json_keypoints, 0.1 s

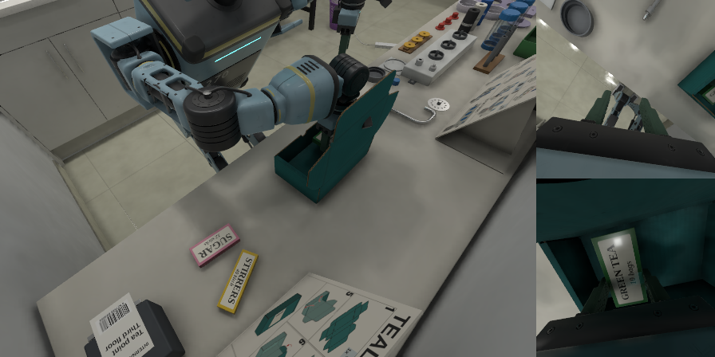R 513 37 51, -1 -1 -100, 0 -100 1, 56. L 360 267 172, 0 1 -100, 43 -90 -1, 51. Base. Camera 773 -435 595, -45 38 -81, 70 71 -5
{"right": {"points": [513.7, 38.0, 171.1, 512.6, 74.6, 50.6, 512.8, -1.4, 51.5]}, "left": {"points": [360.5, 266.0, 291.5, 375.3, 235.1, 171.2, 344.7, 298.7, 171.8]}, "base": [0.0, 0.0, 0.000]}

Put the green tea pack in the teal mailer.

{"right": {"points": [514.4, 38.1, 142.5, 514.0, 69.9, 22.2, 514.2, 4.0, 22.8]}, "left": {"points": [360.2, 266.0, 291.9, 375.0, 235.1, 171.6, 344.5, 298.7, 172.2]}, "base": [0.0, -0.1, 0.000]}
